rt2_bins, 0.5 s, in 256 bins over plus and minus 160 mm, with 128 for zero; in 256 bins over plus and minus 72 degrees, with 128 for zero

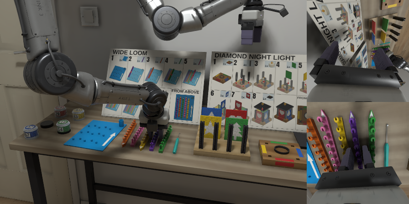R 269 31 831, -5 38 -92, 99 12 0, 26. L 555 277 1130, 4 -8 -100, -27 -96 6, 94. Base. Camera 552 -832 1300, -30 88 -36, 95 32 -1

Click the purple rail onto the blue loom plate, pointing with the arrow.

0 128 128 127 128 128 128 253 128 128 128 128 128 128 0 128 128 128
